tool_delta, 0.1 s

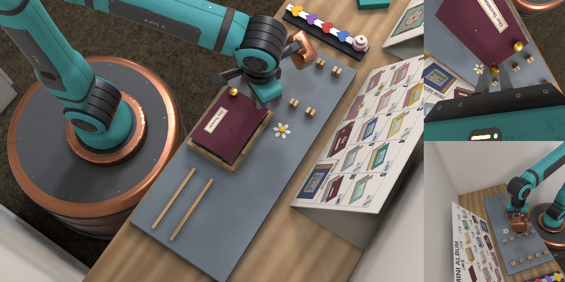R 49 1015 509, 0 100 0, -48 0 88, 20. Base. Camera 1140, -5 93 37, 100 5 0

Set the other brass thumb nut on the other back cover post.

R500500503500500500480 B500500500
